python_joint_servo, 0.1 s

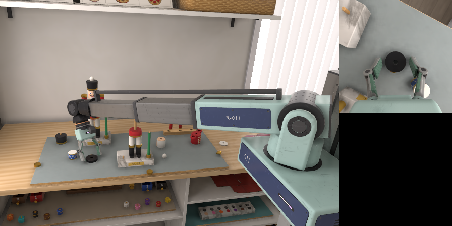R joints 42 78 221 219 7 -102 18, 651 -510 31, -22 37 -90, 87 49 -1, 69. Torso joints 698. Base. Camera 585 594 705, -23 -89 -38, -97 23 6
arm.servo_j([0.740, 1.357, 0.221, 0.219, 0.129, -1.777, 0.316])
arm.gripper.move(0.069)
torso.move(0.698)
base.move(0.000, 0.000, 0.000)

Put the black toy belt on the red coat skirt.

arm.servo_j([0.740, 1.356, 0.221, 0.219, 0.129, -1.776, 0.316])
arm.gripper.move(0.029)
